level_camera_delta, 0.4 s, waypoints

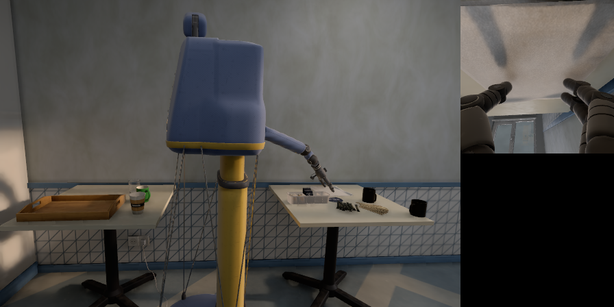R 773 531 1928, 57 81 9, -4 -9 100, 97, tips 0 -60 176, 15 59 178, -15 59 178. Camera 566, 0 15 99, 100 -2 0

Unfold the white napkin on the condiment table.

R500515500501500500499t500501500i500500500m500500500
